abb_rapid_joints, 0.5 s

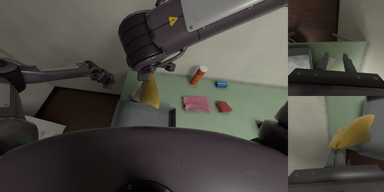R joints 136 9 -111 122 -69 3 115, 440 -5 502, 54 -4 -84, -84 7 -54, 5. L joints 85 45 -120 87 -39 -13 30, 567 250 200, 34 -6 -94, 93 -17 34, 40. Torso joints 939. Base. Head 0 62. Camera 121 2 851, 47 0 -88, 0 -100 0
T_ROB_R: MoveAbsJ [136.4,8.5,-110.6,121.8,-69.3,2.9,115.3], vmax, fine, tool0;
T_ROB_R: g_MoveTo 5.2;
T_ROB_L: MoveAbsJ [84.8,45.2,-120.0,87.0,-38.8,-12.5,29.8], vmax, fine, tool0;
T_ROB_L: g_MoveTo 40.3;
Set_torso [939.2];
Set_base [0.0,0.0,0.0];
Set_head [0.0,62.0];

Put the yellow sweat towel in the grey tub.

T_ROB_R: MoveAbsJ [137.4,19.6,-108.0,131.5,-70.1,10.7,115.5], vmax, fine, tool0;
T_ROB_R: g_MoveTo 4.4;
T_ROB_L: MoveAbsJ [84.7,45.2,-120.0,86.9,-38.7,-12.5,29.7], vmax, fine, tool0;
Set_base [0.1,-0.1,0.0];
